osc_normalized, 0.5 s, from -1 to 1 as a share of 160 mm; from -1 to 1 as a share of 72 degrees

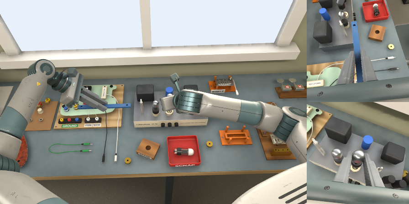R 674 116 156, 64 19 -75, 29 -96 0, 27. L 617 380 193, 2 -64 -76, -100 -3 0, 15. Base. Camera 39 163 957, 61 2 -79, 0 -100 -3

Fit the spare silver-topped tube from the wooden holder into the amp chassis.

[-0.005, 0.002, -0.170, 0.000, 0.000, 0.000, 0.99, 0.000, 0.000, 0.000, 0.000, 0.000, 0.000, 1.00, 0.000, 0.000, 0.000]
